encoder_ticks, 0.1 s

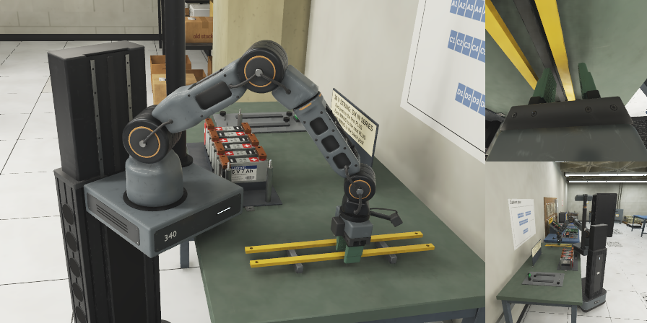R joints -33 47 95 0 38 -24, 469 263 35, -1 -1 -100, 83 -55 0, 40. Torso joints 579. Base. Camera 978 -657 739, -62 66 -42, 71 70 4
1675,2587,3130,2047,2481,1778,40,579,0,0,2048

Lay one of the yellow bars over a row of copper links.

1675,2589,3130,2048,2479,1777,26,579,0,0,2048
